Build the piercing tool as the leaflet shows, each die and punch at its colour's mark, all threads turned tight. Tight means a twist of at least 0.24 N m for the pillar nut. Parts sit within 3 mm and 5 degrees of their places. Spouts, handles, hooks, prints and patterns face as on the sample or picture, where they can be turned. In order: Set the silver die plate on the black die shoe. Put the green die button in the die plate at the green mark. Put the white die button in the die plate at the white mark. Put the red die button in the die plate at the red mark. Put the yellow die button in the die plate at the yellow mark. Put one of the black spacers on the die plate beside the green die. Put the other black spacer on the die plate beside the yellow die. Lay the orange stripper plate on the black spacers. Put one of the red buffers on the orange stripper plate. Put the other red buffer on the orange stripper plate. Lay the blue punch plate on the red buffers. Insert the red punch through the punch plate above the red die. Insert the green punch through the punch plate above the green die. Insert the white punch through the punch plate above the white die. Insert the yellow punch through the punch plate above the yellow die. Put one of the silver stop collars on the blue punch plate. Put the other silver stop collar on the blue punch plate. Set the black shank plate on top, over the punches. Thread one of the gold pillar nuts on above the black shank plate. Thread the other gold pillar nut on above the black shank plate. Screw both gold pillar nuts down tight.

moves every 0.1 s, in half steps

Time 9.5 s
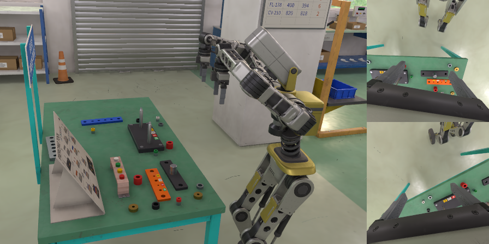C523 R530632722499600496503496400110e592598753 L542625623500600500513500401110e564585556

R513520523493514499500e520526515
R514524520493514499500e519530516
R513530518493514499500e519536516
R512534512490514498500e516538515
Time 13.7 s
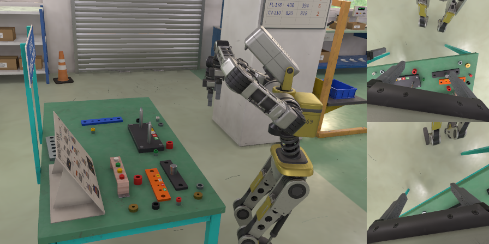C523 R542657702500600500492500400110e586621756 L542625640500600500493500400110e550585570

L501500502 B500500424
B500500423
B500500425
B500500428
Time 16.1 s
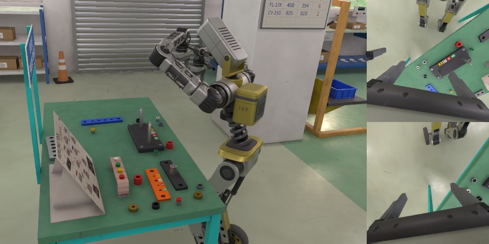C523 R526657765500600500449500414110e587621795 L498625710500600500449500414110e472585645

B534500500
B524500500
B512500500
B503500501
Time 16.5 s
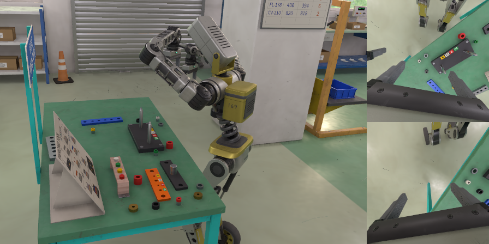C523 R514657772500600500449500414110e577621801 L486625717500600500449500414110e463585650

B499500506
B499500512
B500500517
B501500523
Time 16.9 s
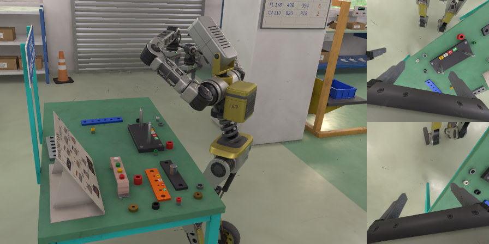C523 R511657770500600500452500412110e574621801 L486625715500600500452500412110e464585647

R499500498 L499500498 B501500529
B500500534
B500500539
B500500545
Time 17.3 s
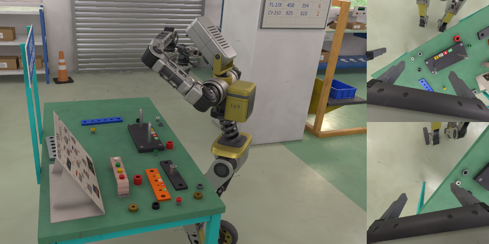C523 R502657765500600500461500408110e561621802 L482625707500600500461500408110e467585638

B500500550
B500500554
B500500559
B500500563
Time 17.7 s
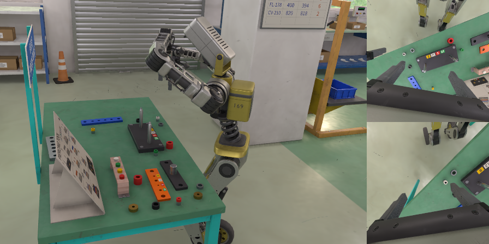C523 R489657756500600500474500404110e540621800 L478625696500600500474500403110e473585623

R497500499 B500500567
B500500570
R500500500500498500500 B500500574
B500500577
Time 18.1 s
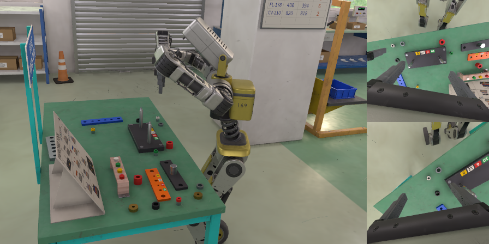C523 R471657737500600500497500400110e513621793 L474625676500600500497500400110e486585606

B500500579
B500500581
B500500583
L501500497 B500500584
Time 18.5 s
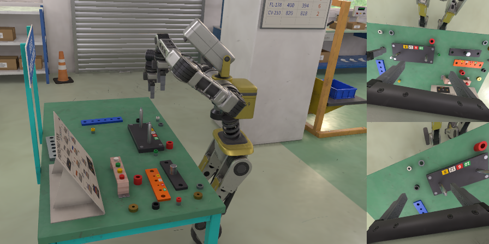C523 R458657714500600500522500402110e485621778 L476625655500600500522500402110e504585590

B500500585
B500500586
B500500587
B500500587
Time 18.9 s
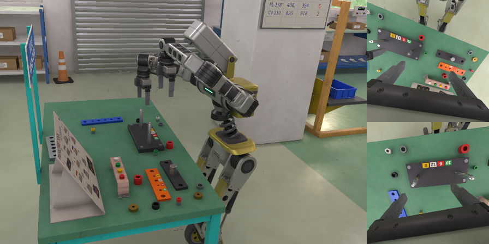C523 R451657686500600500546500411110e461621755 L483625634500600500546500411110e527585578

B500500586
B500500585
B500500583
B500500582
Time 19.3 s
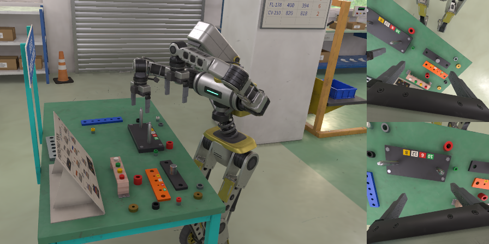C523 R451657658500600500567500426110e443621727 L496625616500600500567500426110e552585573

B500500580
B500500577
B500500574
B500500572
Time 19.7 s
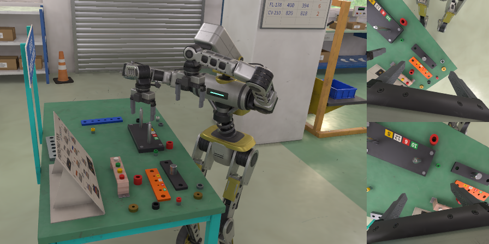C523 R457657633500600500583500444110e433621699 L511625602500600500582500443110e575585574

L498500501 B500500568
B500500564
B500500560
B500500556
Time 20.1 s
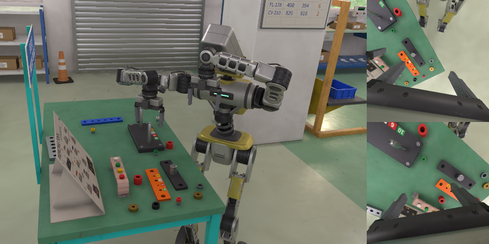C523 R466657616500600500591500459110e430621673 L523625595500600500591500459110e594585579

B500500551
B500500546
B500500541
B500500536
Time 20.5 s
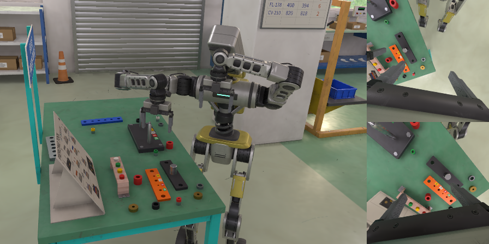C523 R476657601500600500597500474110e431621655 L536625590500600500597500474110e607585585

B500500531
B500500525
L498500501 B500500519
R498500501 B500500513
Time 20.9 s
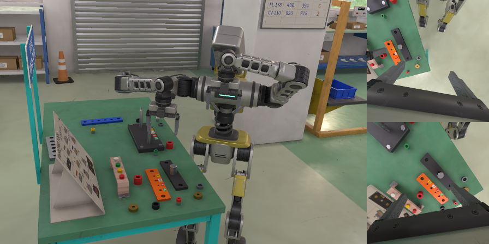C523 R482657595500600500598500482110e433621645 L543625588500600500598500481110e614585589

R499500503500502500500 B500500508
hold
hold
hold
hold
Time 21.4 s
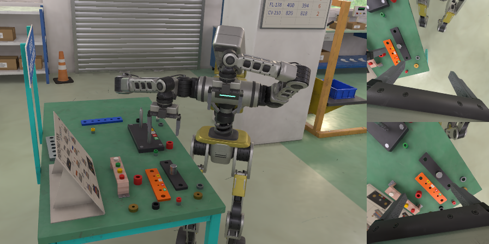C523 R483657594500600500598500483110e433621643 L544625588500600500599500483110e615585589

hold
hold
R489502505502510499475 L511514499502496499460
R476504509504522498500 L524532500506492499460
R455508517506540499500 L544558499511488499460
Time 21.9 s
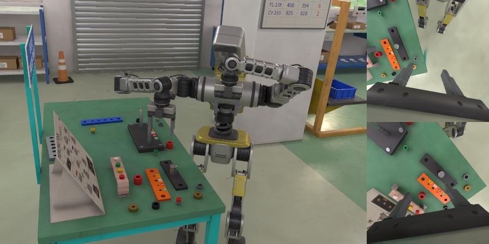C523 R481658595501600501597500475085e433621646 L546628588500600502599500486070e617586588

R438510523510558497500 L561580497513482498466
R428512526511568495500 L570594498515478499500e575550486
R424512527510570493500 L572598499517478499500e579554493
R425512529509570491500 L575600500518478500500e580560500
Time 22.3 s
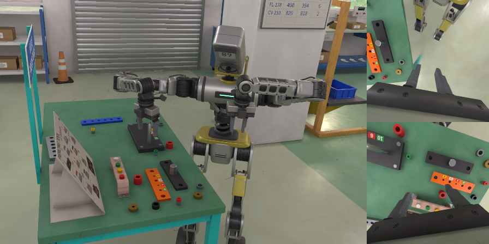C523 R464660601508599508570500429085e429624658 L563650588500599514600500503036e633597585

R424512527507570492500 L574600498518478500500e582564505
R425510525506570490500 L574598498518478500500e579566511
R425512525504570489500 L574598498516478501500e577562521
R425512525504570489500 L570596498517478503500e571558528
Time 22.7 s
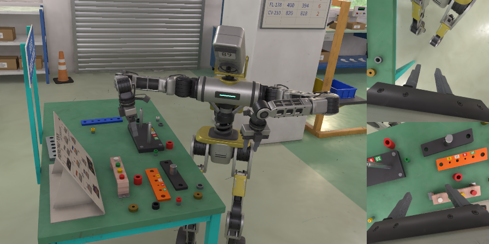C523 R448663607519598504524499403085e428626673 L579672587495596527598500520036e650611588

R425512525504570489500 L564588498515480504500
R424512521501570488500 L547566497510486502500
R422510522497570490500 L530540499505490502500
R422510522497570490500 L514518498
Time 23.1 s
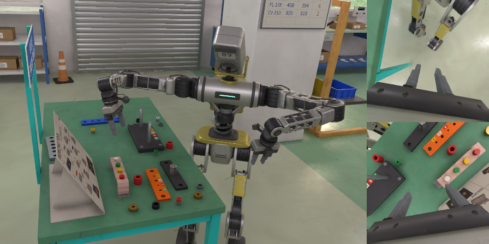C523 R431665612527596492472500404085e430627684 L588684587489594533596500530036e660620593

R423512519495570489500
R420512518493570490500
R419512521494570492500
R419512521492570493500e512508534 Le500498500
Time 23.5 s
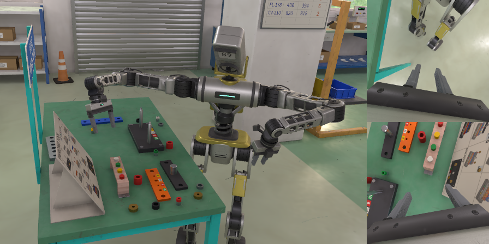C523 R414668616525593474427500431085e432627693 L588684587490594533596500529036e660620594

R418512519490570494500e513508532
R416514518488570494500e511504528 L501500502502500499500
R415518521489570496500e513506527
R415528521490572498500 L500500500
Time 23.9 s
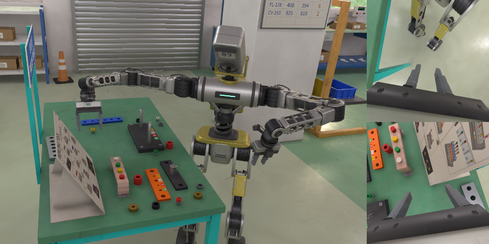C523 R395671621510589456403500478085e435629700 L588684587490594533596500530036e660620594

R413538522488572499500
R412542524487570502500
R411542527488570503500
R411542527489570505500
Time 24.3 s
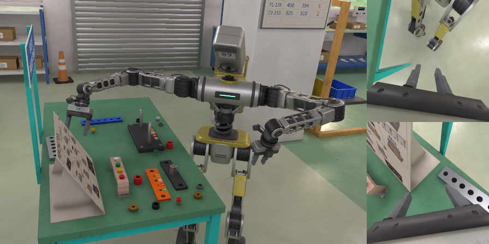C523 R376680626484585450405500530085e437629704 L588684587490594533596500530036e660620593

R411542527489570505500e499502498 Le500498500
R411540527490570507500e494500487
R414540528491572509500e489494477
R416540529491570509500e484492466
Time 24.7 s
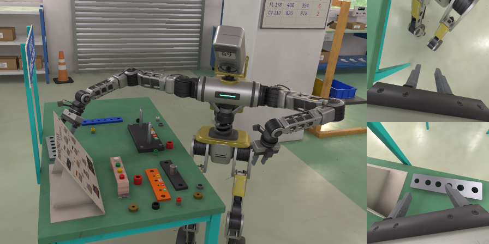C523 R357689633456580460433500574085e435628701 L588684587490594533596500530036e660620593

R423536528494562510500e480494459
R441528521497548508500e484498461
R464518513498530505500
R483508506499514503500
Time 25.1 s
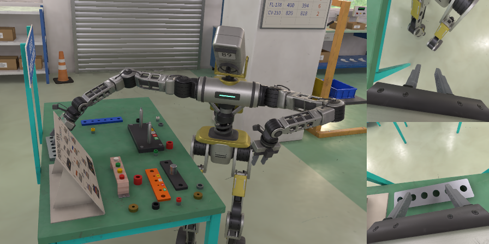C523 R346694637442577473459500591085e432628693 L588684587490594533596500529036e660620594

hold
hold
hold
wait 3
R499502498500502500500
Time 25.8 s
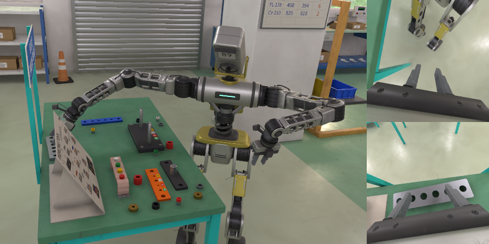C523 R346694637441577474459500591085e432628693 L588684587490594533596500530036e660620594

hold
hold
hold
R486506493
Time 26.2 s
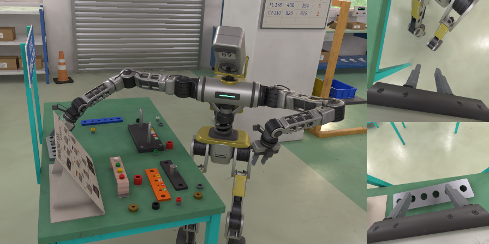C523 R346695637441577474460500592085e432628692 L588684587490594533596500530036e660620594

R472512487
R459520480
R451522477502500499500
R457522479
